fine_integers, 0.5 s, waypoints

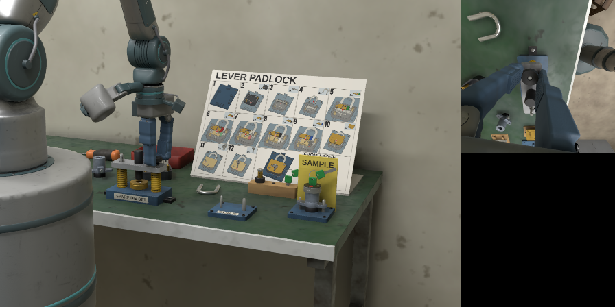R 494 44 101, 0 -1 -100, -100 9 0, 28. Base. Camera -743 -943 518, 82 51 -25, 53 -85 1
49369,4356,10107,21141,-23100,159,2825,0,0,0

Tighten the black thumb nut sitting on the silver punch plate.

50139,5787,10069,7489,-30506,-24,4324,1,6,1
